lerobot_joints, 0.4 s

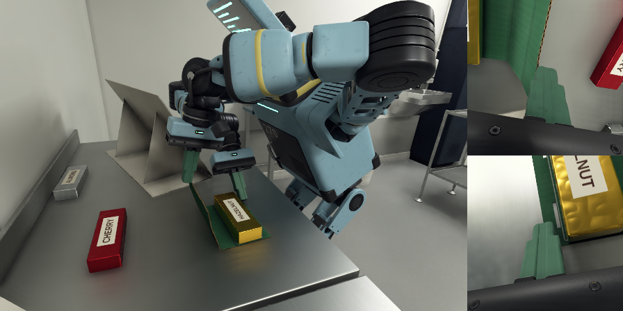R joints 121 -2 -96 103 -104 42 -159, 352 234 17, -1 68 -73, 100 0 -1, 0. L joints -11 132 49 115 107 -69 145, 495 261 112, 23 -1 -97, 97 0 23, 0. Torso joints 370. Base. Camera 597 773 371, -35 -86 -38, -93 37 1
{"right_j1.pos": 120.6, "right_j2.pos": -2.0, "right_j3.pos": -96.2, "right_j4.pos": 102.6, "right_j5.pos": -104.5, "right_j6.pos": 42.4, "right_j7.pos": -158.6, "right_grip.pos": 0, "left_j1.pos": -11.0, "left_j2.pos": 131.7, "left_j3.pos": 48.6, "left_j4.pos": 115.2, "left_j5.pos": 106.9, "left_j6.pos": -69.1, "left_j7.pos": 145.4, "left_grip.pos": 0, "t1.pos": 370.0, "forward.pos": 0.0, "left.pos": 0.0, "turn_left.pos": 0.0}

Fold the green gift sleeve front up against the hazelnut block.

{"right_j1.pos": 120.6, "right_j2.pos": -2.2, "right_j3.pos": -96.4, "right_j4.pos": 102.3, "right_j5.pos": -104.2, "right_j6.pos": 42.8, "right_j7.pos": -158.7, "right_grip.pos": 0, "left_j1.pos": -15.5, "left_j2.pos": 133.4, "left_j3.pos": 48.7, "left_j4.pos": 111.6, "left_j5.pos": 116.9, "left_j6.pos": -75.6, "left_j7.pos": 140.6, "left_grip.pos": 0, "t1.pos": 368.8, "forward.pos": -0.1, "left.pos": 0.1, "turn_left.pos": 0.0}
